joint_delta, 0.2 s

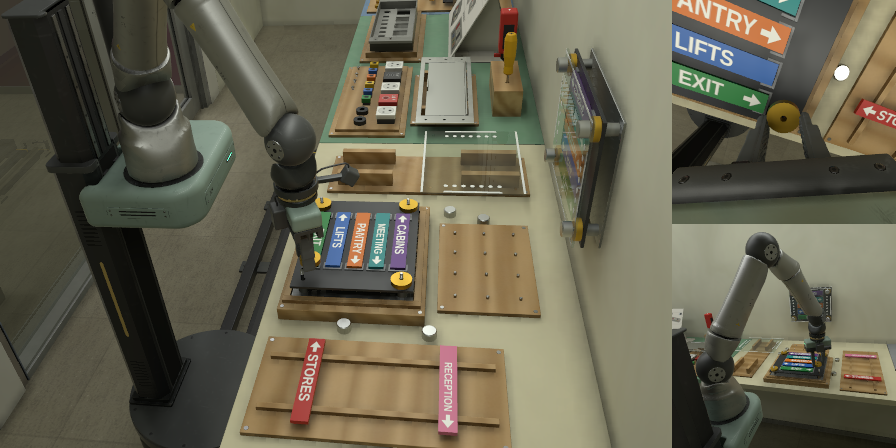R joints 52 27 16 119 -12 36 -52, 388 -270 93, 0 0 -100, 42 -91 0, 33. Torso joints 539. Base. Camera 606 -1113 786, -15 79 -59, 99 14 -7

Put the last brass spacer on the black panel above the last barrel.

R506499500504500497494490 B500500500
